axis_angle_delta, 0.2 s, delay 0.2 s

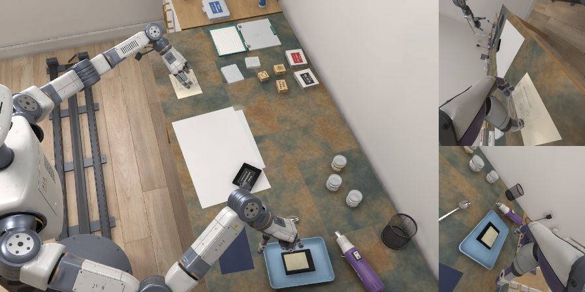R 724 -302 147, -4 -34 -94, 99 -12 0, 72, tips 15 -13 123, 15 106 124, 6 43 74, -10 40 66, -21 39 60. L 620 540 38, 49 2 -87, -15 99 -6, 66, tips 15 -7 125, 24 -92 126, 6 -85 125, -10 -42 56, -22 -42 51. Base. Camera 433 -726 1321, 15 57 -81, 97 -26 -1

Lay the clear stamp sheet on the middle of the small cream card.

right position: 0.0 0.0 0.0; gripper: 7.2; thumb: 0.0 -0.1 0.0; index: 0.0 0.0 0.0; middle: 0.0 0.0 0.0; ring: 0.0 0.0 0.0; little: 0.0 0.0 0.0
left position: -0.1 0.4 -0.7; rotation: 0.93 0.15 0.33 0.3; gripper: 5.1; thumb: 0.1 -0.7 0.0; index: -0.1 0.6 0.0; middle: 0.0 -0.1 0.0; ring: 0.0 0.1 0.0; little: 0.1 0.1 0.1
base: 0.0 0.0 0.0
